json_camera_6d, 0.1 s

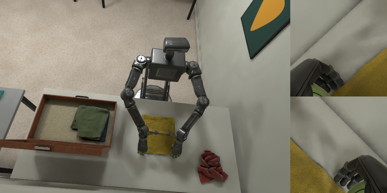R -12 427 1449, -12 43 90, 8 90 -42, 38, tips 15 20 124, 21 73 126, 4 73 126, -13 73 121, -28 76 110. L 222 451 1461, -11 43 89, 18 -88 45, 38, tips 15 -21 124, 21 -73 126, 4 -73 125, -12 -73 122, -28 -76 109. Base. Camera 1516, 10 -43 -90
{"right": {"position": [-0.012, 0.427, 1.449], "rotation": [0.990, -0.020, 0.137, 0.077, 0.903, -0.424], "gripper": 0.038, "thumb": [0.015, 0.020, 0.124], "index": [0.021, 0.073, 0.126], "middle": [0.004, 0.073, 0.126], "ring": [-0.013, 0.073, 0.121], "little": [-0.028, 0.076, 0.110]}, "left": {"position": [0.222, 0.451, 1.461], "rotation": [-0.977, -0.214, -0.016, 0.185, -0.875, 0.447], "gripper": 0.038, "thumb": [0.015, -0.021, 0.124], "index": [0.021, -0.073, 0.126], "middle": [0.004, -0.073, 0.125], "ring": [-0.012, -0.073, 0.122], "little": [-0.028, -0.076, 0.109]}, "base": [0.000, 0.000, 0.000]}

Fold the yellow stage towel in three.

{"right": {"position": [-0.013, 0.431, 1.455], "rotation": [0.991, -0.013, 0.134, 0.070, 0.902, -0.427], "gripper": 0.037, "thumb": [0.015, 0.020, 0.125], "index": [0.021, 0.073, 0.126], "middle": [0.004, 0.073, 0.126], "ring": [-0.013, 0.073, 0.121], "little": [-0.028, 0.076, 0.109]}, "left": {"position": [0.222, 0.454, 1.468], "rotation": [-0.978, -0.209, -0.019, 0.178, -0.877, 0.446], "gripper": 0.038, "thumb": [0.015, -0.021, 0.124], "index": [0.021, -0.074, 0.125], "middle": [0.004, -0.074, 0.125], "ring": [-0.012, -0.074, 0.121], "little": [-0.028, -0.076, 0.109]}, "base": [0.000, 0.000, 0.000]}
